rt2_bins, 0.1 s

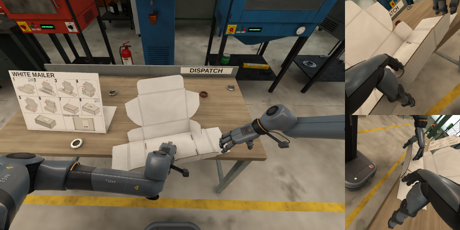R 446 -285 854, 2 -9 -100, 0 100 -9, 96, tips 17 -13 122, 29 106 123, 6 107 124, -18 107 121. L 401 11 819, -3 0 -100, -98 17 3, 87, tips 17 2 124, 28 -97 125, 6 -105 123, -17 -98 121. Base. Head 0 50. Camera 125 1 1464, 64 0 -76, 0 -100 0

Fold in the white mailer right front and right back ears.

0 127 127 128 128 128 128 0 128 128 128 128 128 128 128 128 128 128 128 128 128 128 128 128 128 128 71 128 128 128 128 128 128 128 128 128 128 128 128 128 128 128 128 128
